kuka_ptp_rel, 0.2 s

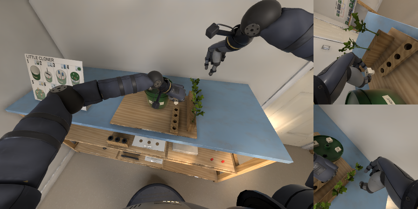R joints 118 60 -98 109 80 -77 51, 547 -270 306, 0 0 -100, 100 -1 0, 18, tips 15 23 124, 15 70 125, 6 44 74, -10 40 66, -22 39 60. L joints 83 9 -91 81 87 -41 -45, 555 -154 113, 43 -15 -89, 27 96 -3, 8, tips 16 -29 124, 15 -62 125, 6 -44 69, -10 -40 61, -21 -40 55. Torso joints 701. Camera 129 -7 561, 67 -5 -74, -8 -100 0

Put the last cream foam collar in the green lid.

R: PTP_REL {A1 -0.06, A2 0.04, A3 -0.04, A4 0.12, A5 -0.09, A6 0.06, A7 0.09}
L: PTP_REL {A1 4.01, A2 4.78, A3 0.54, A4 7.13, A5 1.25, A6 -1.78, A7 3.38}
L: GRIP(0.0)
L: SET_middle({middle_x 0.1, middle_y -0.2, middle_z -2.8})
L: SET_ring({ring_x 0.1, ring_y -0.9, ring_z -2.6})
L: SET_little({little_x -0.6, little_y 0.2, little_z -1.6})
SET_torso({t1 0.9})
